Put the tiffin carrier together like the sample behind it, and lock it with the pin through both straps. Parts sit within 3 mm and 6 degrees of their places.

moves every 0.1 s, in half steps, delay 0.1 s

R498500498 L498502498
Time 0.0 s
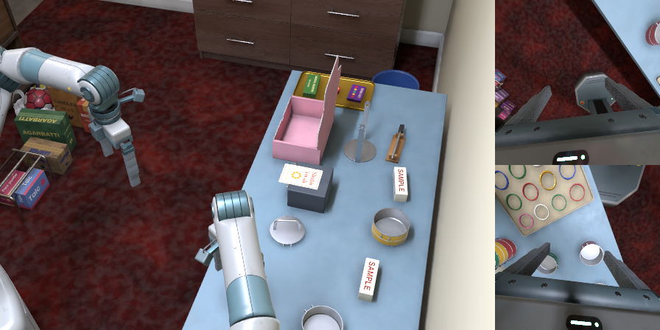C547 R486784423500600500439500579128e492733340 L411771505500600500561500421128e338719544

R498498498 L498498498
R498488498e500486502 L498488498e502488500
R498474500e500472502 L498472500e500472500
R498456500e500456502 L498456500e500456500
R498444500e500448502 L498444498e500448498
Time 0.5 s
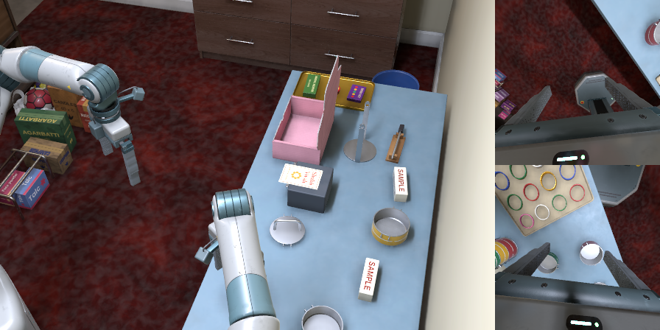C547 R486782423500600500439500579128e492729340 L411768505500600500561500421128e338716544

R498440498e500446502 L498442498e502446498
R498440498e500446502 L498440498e502446498
R498444498e500446502 L498444500e502446500
R498446500e500446502 L498446500e502446500
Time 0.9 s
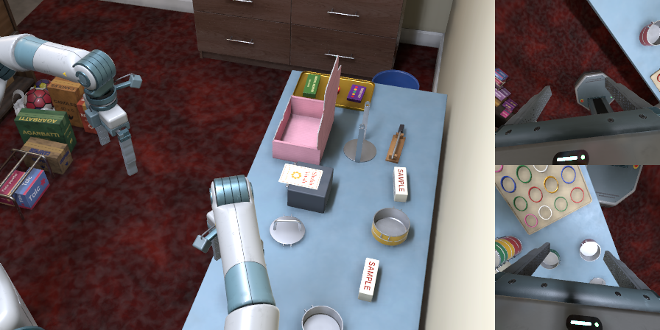C547 R486771423500600500439500579128e492720340 L411758505500600500561500421128e338706544

R498448500e500446502 L498448498e502446500
R498450498e500448500 L498450498e502448500
R498450498e500448500 L498450498e500448500
R498450498e500448500 L498450498e500448500
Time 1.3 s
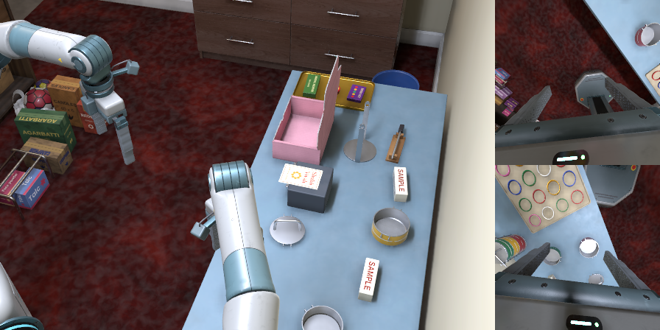C547 R486762423500600500439500579128e492711340 L411749505500600500561500421128e338697544

R498448498e500448502 L498450500e500448500
R498450498e500448502 L498450500e502450500
R498452500e500450502 L498452500e502450502
R498454500e502450502 L498454498e502450502
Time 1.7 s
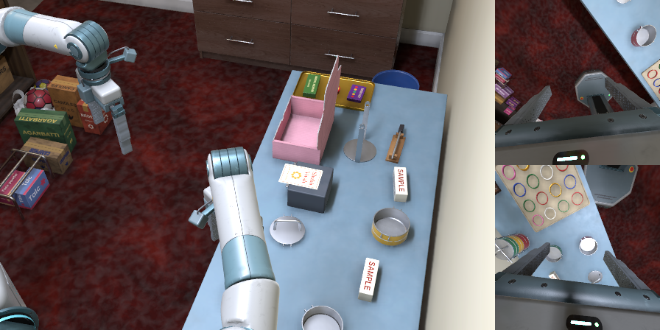C547 R486754423500600500439500579128e492702340 L411741505500600500561500421128e338689544

R498460500e502452500 L498460498e500450504
R498472498e502464500 L498472498e500464502
hold
R498496498
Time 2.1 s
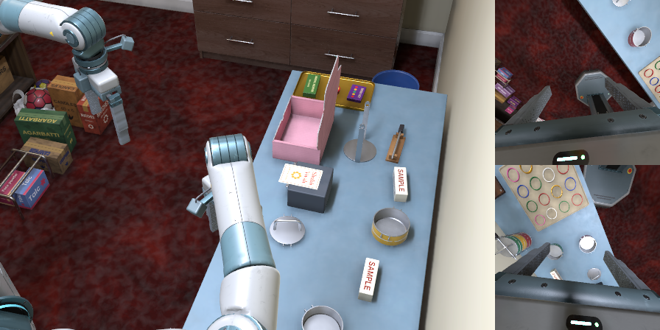C547 R486747423500600500439500579128e492695340 L411734505500600500561500421128e338682544

hold
hold
hold
hold
L512500509
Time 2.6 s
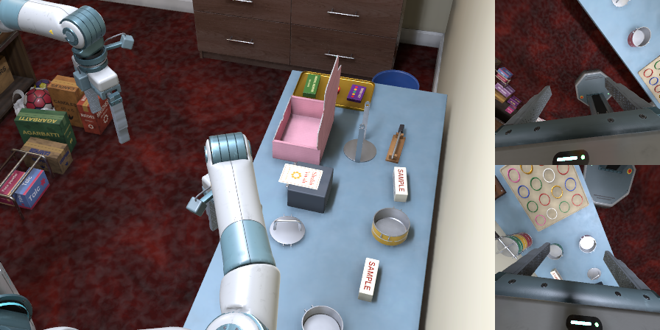C547 R486747423500600500439500579128e492695340 L411734505500600500561500421128e338682544

L531500525
L558500545
L577502561e552510494
L589502570e562510489
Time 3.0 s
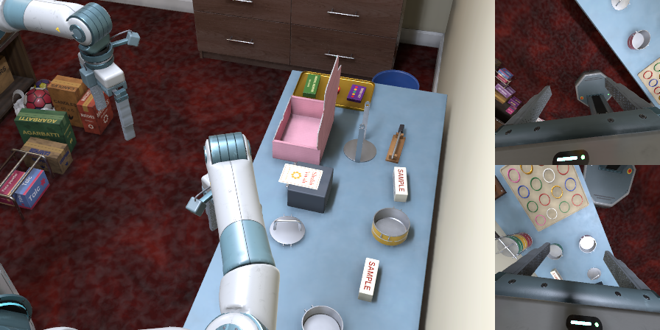C547 R486747423500600500439500579128e492695340 L418734510500600500561500421128e343684544

L589502570e563508487
L577500561
L558500545
L533500527
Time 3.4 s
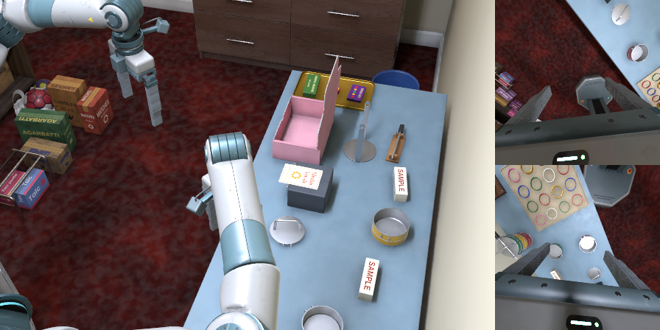C547 R486747423500600500439500579128e492695340 L432734521499600499561500421128e353685542

hold
hold
L498502500
hold
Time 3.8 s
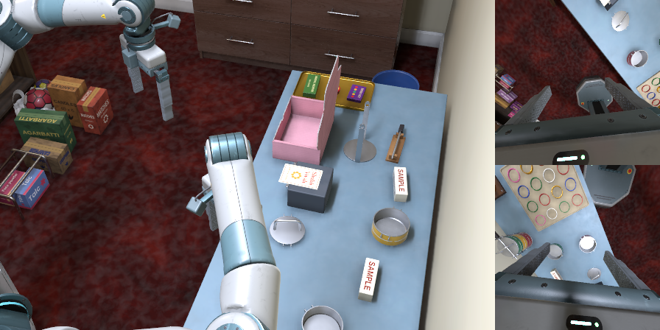C547 R486747423500600500439500579128e492695340 L435734524500600500561500421128e354685542

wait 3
L496500498
hold
L496500498
hold
hold
B501501499
B502504497
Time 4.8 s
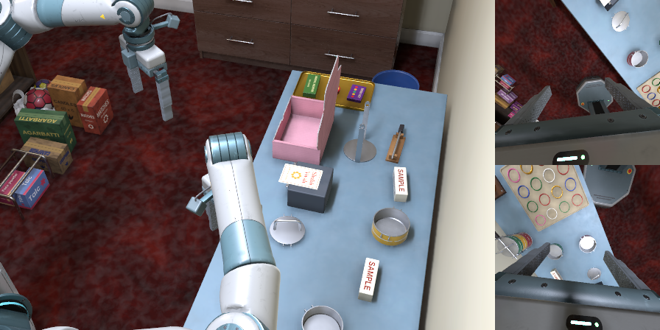C547 R486747423500600500439500579128e492695340 L435734524500600500561500421128e354685542

B505508494
B508512490
B511516486
B513521482
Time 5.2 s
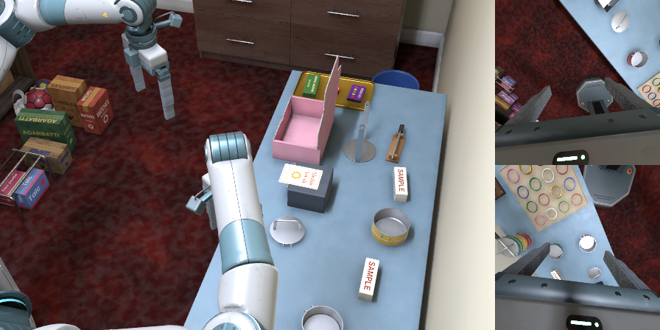C547 R487747424500600500441500580128e490695341 L437734526500600500560500420128e358685547

B516525479
B518529476
L496502500 B521532473
B523535470
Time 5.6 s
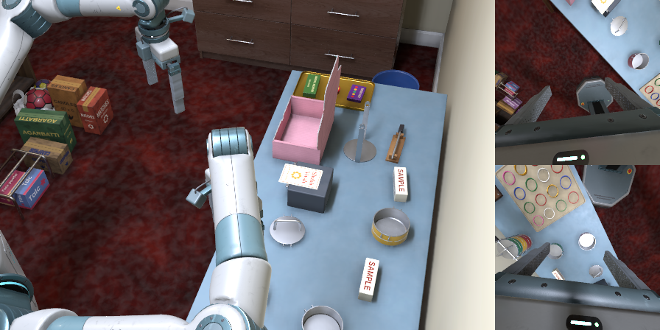C547 R487747428500600500446500584128e485695345 L445734533500600500554500416128e367685560

B526539467
B528542464
B531545461
B532548459
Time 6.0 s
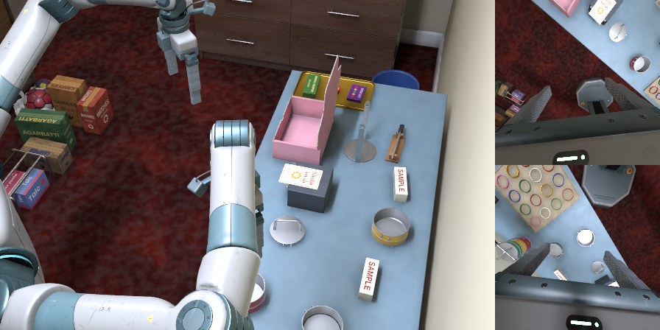C547 R489747434500600500455500589128e478695352 L457734542500600500545500411128e384685577

B534551457
B536553455
B538555453
B539557451
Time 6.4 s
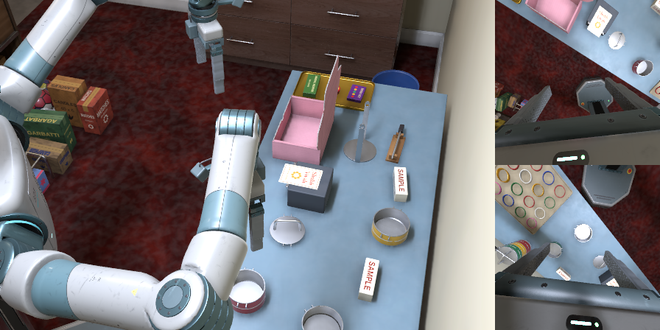C547 R492747441500600500467500594128e470695361 L474734552500600500534500406128e407685597

B540558449
B541559448
B542561447
B543562446
